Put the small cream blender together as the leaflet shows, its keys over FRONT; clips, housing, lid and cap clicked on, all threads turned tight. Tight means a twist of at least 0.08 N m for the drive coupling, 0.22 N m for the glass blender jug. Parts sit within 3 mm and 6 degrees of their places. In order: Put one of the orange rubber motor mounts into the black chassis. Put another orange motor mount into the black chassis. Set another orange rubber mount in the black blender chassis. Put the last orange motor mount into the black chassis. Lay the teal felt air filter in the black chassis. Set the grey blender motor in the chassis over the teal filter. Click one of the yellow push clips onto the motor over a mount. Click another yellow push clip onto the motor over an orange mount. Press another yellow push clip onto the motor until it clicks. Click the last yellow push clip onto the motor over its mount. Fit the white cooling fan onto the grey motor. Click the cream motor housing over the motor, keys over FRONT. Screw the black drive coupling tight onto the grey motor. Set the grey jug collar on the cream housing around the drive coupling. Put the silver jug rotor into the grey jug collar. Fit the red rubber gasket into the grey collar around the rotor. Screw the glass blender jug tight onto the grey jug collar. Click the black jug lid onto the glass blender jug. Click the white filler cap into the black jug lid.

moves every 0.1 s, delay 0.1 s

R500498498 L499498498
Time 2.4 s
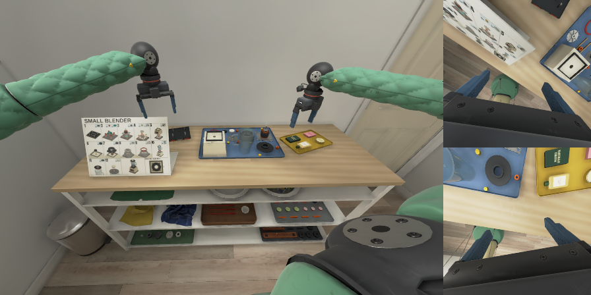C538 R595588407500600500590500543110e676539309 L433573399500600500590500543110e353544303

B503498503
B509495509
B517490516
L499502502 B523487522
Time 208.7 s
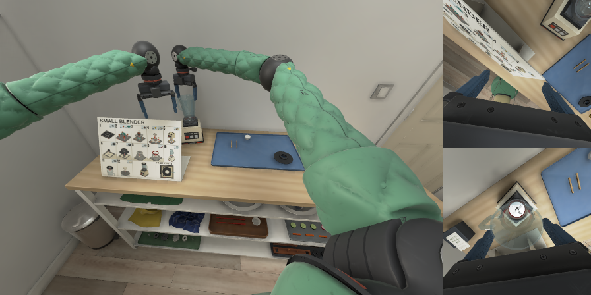C538 R448579466500600500589500454102e549528386 L434573398500600500590500543110e355543302

R499499499500557500500
R499499499500557500500
R500498499500557500500
R500498499500555500500
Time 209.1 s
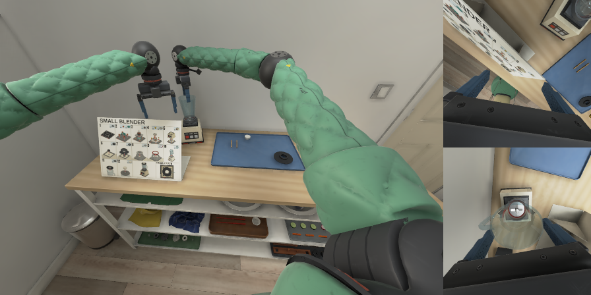C538 R448579466500600500525500403102e548525385 L434573398500600500590500543110e355543302

R500498498500555500500
R500498498500556500500e482502500
R500498498500557499500
R501498498500556499500
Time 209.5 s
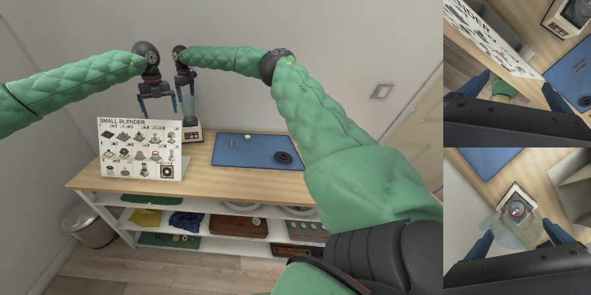C538 R448579466499600500446500416102e548523385 L434573398500600500590500543110e355543302

R501498498500556500500
R501498498500556500500e483501499
R501498498500556500500
R500498498500555499500
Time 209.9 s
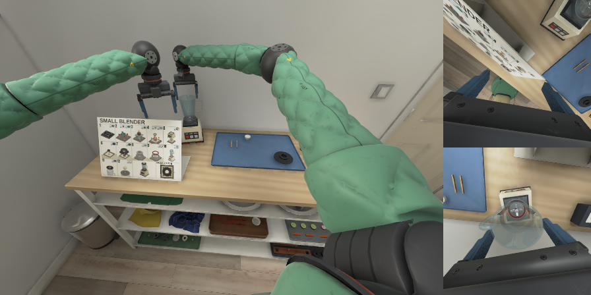C538 R448579466499600500401499483102e548520384 L434573398500600500590500543110e355543302

R500498498500555499500
R500498498500555500500e481501499
R501497497500557500500
R501497497500557500500
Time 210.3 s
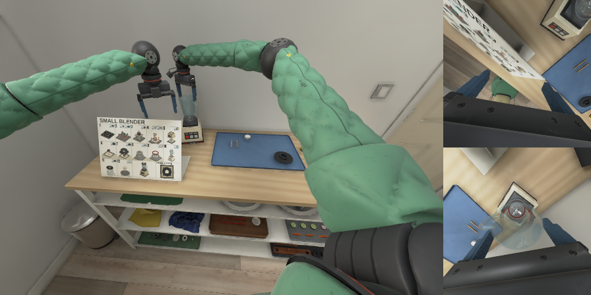C538 R448579466499600500421499561102e547517383 L434572398500600500590500543110e355543302

R501497497500556500500
R500497497499557499500
R500497497499556500500
R500497497500552500500e480502500
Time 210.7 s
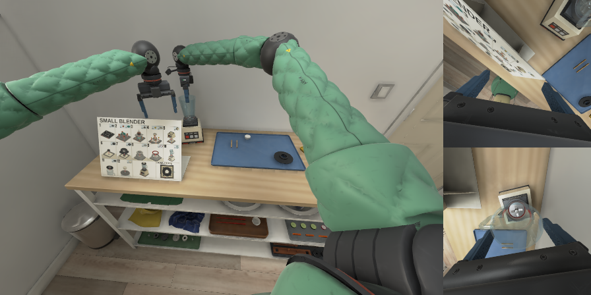C538 R449579466500600500491500600102e546513382 L434572398500600500590500543110e355543302

R500497497500534500500
hold
hold
R500497498499500500500
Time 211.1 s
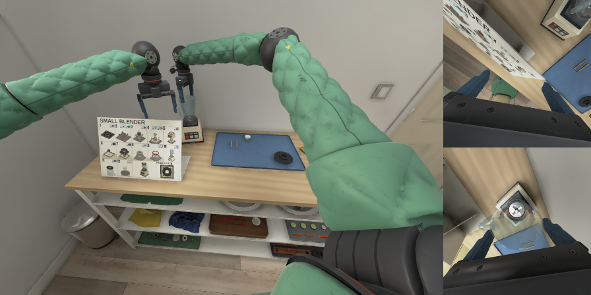C538 R449580466500600501531499595102e546511381 L434573398500600500590500543110e355543302

hold
R500498497500500500510
hold
hold
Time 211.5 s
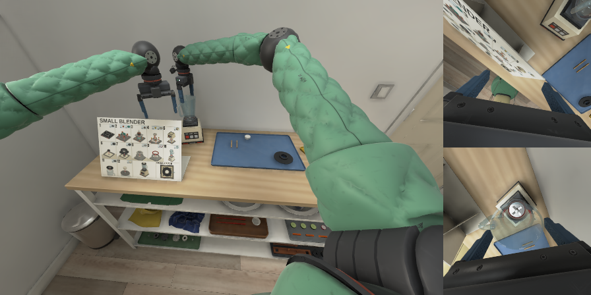C538 R449580466500600501531499595110e546511381 L434573398500600500590500543110e355543302

hold
R499499499500496500500
R498499499500477500500
R498498499500457500500
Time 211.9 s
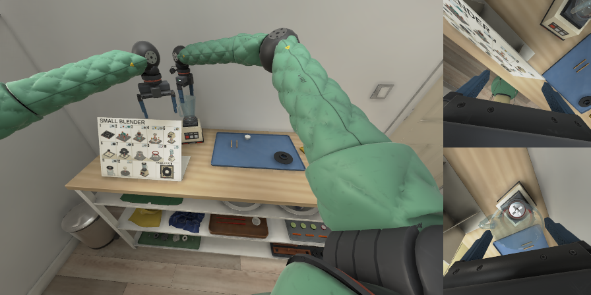C538 R448580466500600500525500597110e545511381 L434573398500600500590500543110e355543302

R499498499500446500500
R500498498500443500500
R500498498500444499500e485517503
R500498498501443500500
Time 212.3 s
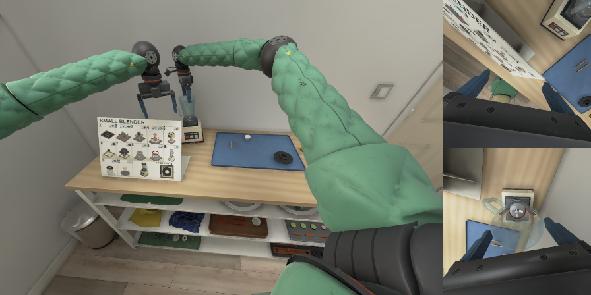C538 R448580466500600500450500586110e546515383 L434573398500600500590500543110e355543302

R499498498501443500500
R501499498500444500500
R500498498500444500500
R500498499500444500500e485515503
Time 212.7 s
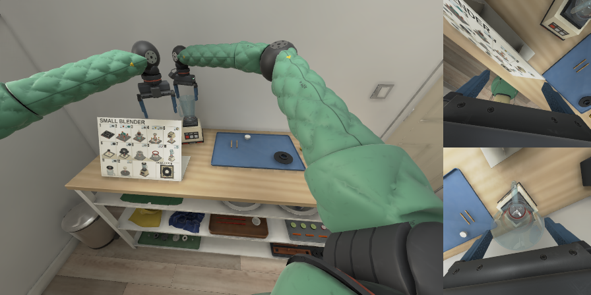C538 R448580466500600500402500521110e547518384 L434572398500600500590500543110e355543302

R499498498500444500500
R499498498501444500500
R499499498501443500500
R500498498500444500500
